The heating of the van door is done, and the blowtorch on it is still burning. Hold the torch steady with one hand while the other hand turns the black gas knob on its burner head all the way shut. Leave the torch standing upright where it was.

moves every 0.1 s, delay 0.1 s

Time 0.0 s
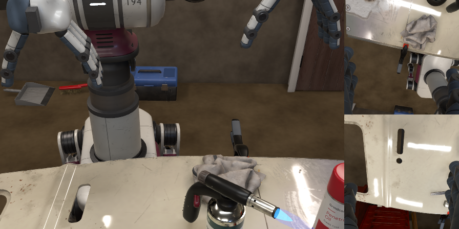C535 R448582395500600500599500512126t500425645i523574647m500574647r477574647e384502438 L549572411500600500401500488126t500576645i523426647m500426647r477426647e496494467

hold
Li500498499r500498499
Li500490495r500490495
Li500486493r500486493
Li500480489r500480489
Li500485491r500485491
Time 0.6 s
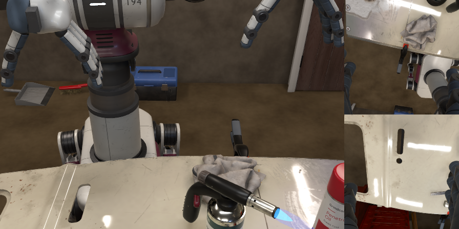C535 R448582395500600500599500512126t500425645i523574647m500574647r477574647e384502438 L549572411500600500401500488126t500576645i523416642m500426647r477416642e496494467

Li500487491r500487491
Li500491492r500491492
hold
Rt500501500i500499500m500499500r500499500 Lt500499500m500501500
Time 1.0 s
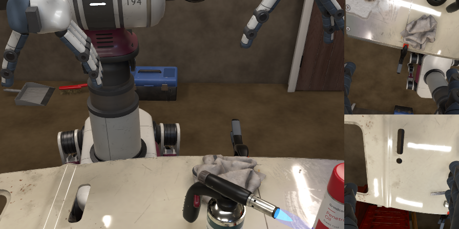C535 R448582395500600500599500512126t500425645i523574647m500574647r477574647e384502438 L549572411500600500401500488126t500576645i523400631m500426647r477400631e496494467

R501504499499498500500t500509500i500491500m500491500r500491500e498503497 L503504501500504499500t500491500m500509500
R503509498497495500500t500512500i500488500m500488500r500488500e494507492 L508510503499509497500t500488500m500512500
R504514497496492500500t500511500i500489500m500489500r500489500e496508490 L512515505498514496500t500489500m500511500
R505517497495491500500t500508499i500490499m500490499r500490499e500505493 L513518506498517495500t500491499m500511499e505498502
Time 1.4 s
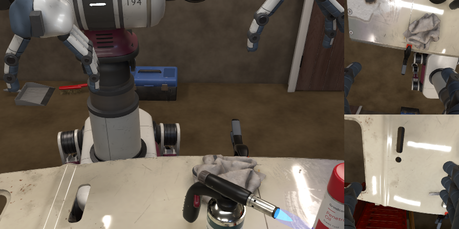C535 R448584394500600497599500517112t500434646i523564647m500564647r477564647e383503436 L551575412503600499400503497113t500567646i523398629m500436647r477398629e497494468

R506518498494491500500t500507499i500489499m500489499r500489499 L514521506498519495500t500492500m500511500e503500499
R506519497494491499500t500506500i500489500m500489500r500489500 L514522505498519494500t500493500m500511500e504500499
R506519496494491499500t500507500i500488500m500488500r500488500 L512522504498519494500t500494500m500512500e507499500
R506518497494491499500t500507500i500487500m500487500r500487500 L510523503498519495500t500493500m500512500e509498501
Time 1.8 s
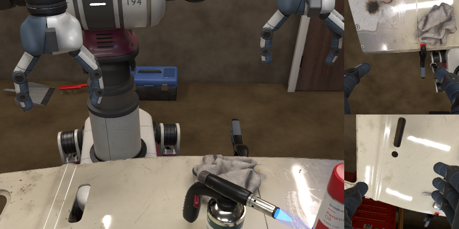C535 R451592393502599489596502530092t500441645i523551647m500551647r477551647e384505434 L557584414509599495404510524092t500558646i523398629m500449647r477398629e500493468

R506517498493491498500t500508500i500488500m500488500r500488500 L507524502498519495500t500493499m500512500e511498500
R507518497493491497500t500509500i500495500m500495500r500495500 L504525500498519494500t500492499m500512500e511498500
R507518497494492497500t500510499i500496500m500496500r500496500 L498524497498519494500t500491500m500505500e511499501
R507518498494493497500t500510500 L492523494498519495500t500491500m500505500e510500500
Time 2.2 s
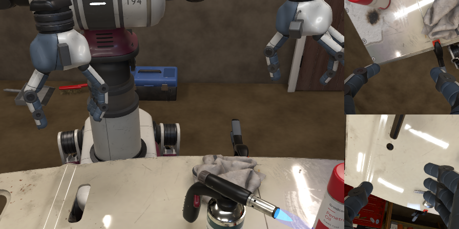C535 R454599392507598480591502542073t500449645i523540647m500540647r477540647e385506433 L560594414515598489415519550070t500550645i523398629m500463647r477398629e504492468

R507518497493493497500t500506500i500499500m500499500r500499500 L487520492497518495500t500490500m500503500
R508517497492493497500t500506500i500495500m500495500r500495500 L484517491497518495500t500491500
R508517498493493496500t500503500i500499500m500499500r500499500 L481513490498519495500t500494500m500501500
R509517499493493496500t500505500 L479510488498519495500t500493499i500501501m500513497r500501501
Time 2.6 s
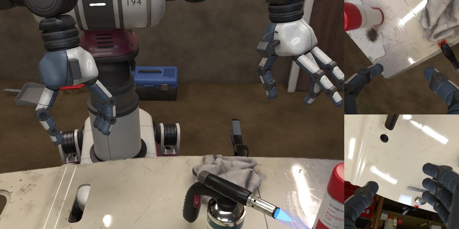C535 R457607390513595471586503551062t500457645i523537647m500537647r477537647e389506432 L554602410518596481434526570057t500541645i523398629m500466647r477398629e507492468

R509517498493493496500t500510498i500496499m500496499r500496499 L478508488498519495500t500497500i500500501m500501500r500500501e494501499
R510516498493494495500t500503500i500501500m500501500r500501500 L478506489498519495500t500492499m500510498e491501499
R509515499493495495500i500501500m500501500r500501500 L479505490498517496500t500498500m500495501e492501499
R509515503495494496500e513503497 L482504491498515496500e494501500
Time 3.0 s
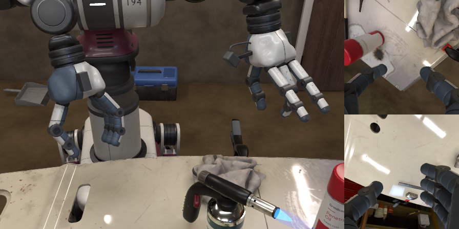C535 R462614389522591464581503558054t500463645i523535646m500535646r477535646e396505433 L545605405519594473458533585044t500535645i523397629m500473645r477397629e505493467

R510514506497494497500e464538460 L485502492498513497500e495500500
R507511499495496496500t500499500e438563443 L482502491498514497500e494501500
R506511492492496493500e446570452 L478502488498517495500e493502499
R511512496492495493500e463568464 L478502489498518495500e491502500
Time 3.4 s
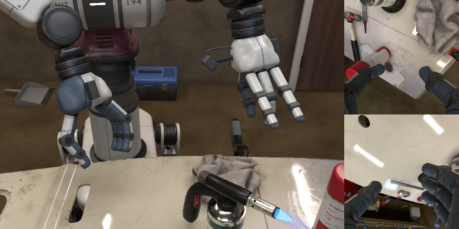C535 R465620390530586460577503564057t500462645i523537646m500537646r477537646e387518421 L537607401518593467479537591049t500535645i523398629m500468646r477398629e502493467

R514513500492495493500e475564473 L479500490498519495500e492501500
R514514500492495492500e482559481 L478501488498519495500e493501499
R514513500492495492500e487554486 L477500487498519495500e495501499
R515512502492496492500e491550490 L477500488498519495500e499501500
